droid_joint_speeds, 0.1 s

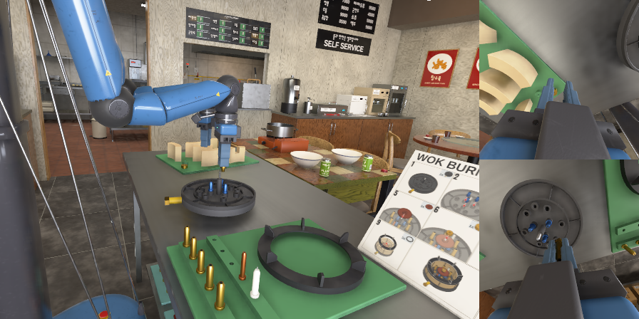R joints -13 6 100 0 -107 22, 461 -123 983, 0 0 -100, -15 -99 0, 13. L joints 1 13 88 0 -101 -41, 515 223 961, 0 0 -100, -64 -77 0, 23. Torso joints 845. Base. Camera 147 -896 1226, 42 87 -27, 91 -41 7

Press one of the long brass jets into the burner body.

[0.00, 0.00, 0.00, 0.00, 0.00, 0.00, 1.00, 0.00, 0.00, 0.00, 0.00, 0.00, 0.00, 0.76, 0.000, 0.032, 0.210, 0.10]
